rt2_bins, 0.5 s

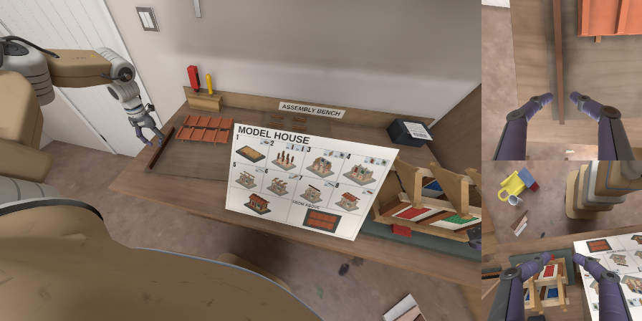R 293 -294 288, -1 0 -100, 1 100 0, 34, tips 0 -25 146, 0 25 147. L 380 572 73, 0 -1 -100, 31 -95 1, 26, tips 0 21 146, 0 -21 147. Base. Head 25 50. Camera 88 34 550, 58 27 -77, 42 -91 0

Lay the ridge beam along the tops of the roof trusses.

0 128 128 128 128 128 128 186 128 128 128 128 128 128 127 130 122 128 128 126 203 128 128 128 128 128 128 128 128 128 128 128
